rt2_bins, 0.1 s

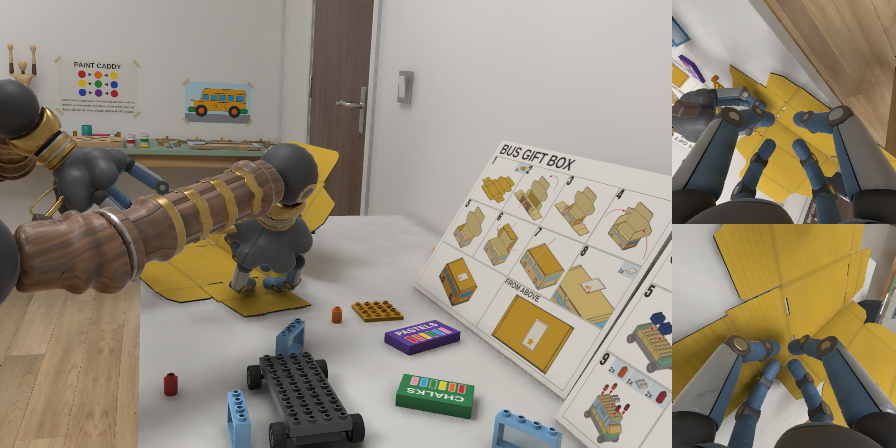R 655 -182 29, 19 67 -72, 81 31 50, 23, tips 0 -21 178, 22 0 179, 1 22 179, -22 0 179. L 497 -119 90, 69 -17 -71, -69 16 -71, 44, tips 0 32 179, 32 0 179, 0 -32 179, -32 0 179. Base. Camera 191 -1131 371, 53 82 -23, 84 -53 6

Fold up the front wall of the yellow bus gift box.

0 128 128 128 128 128 128 210 128 128 128 128 128 128 128 128 128 128 128 128 127 142 119 128 128 128 177 128 129 128 129 128 128 128 127 128 127 128 128 128 128 128
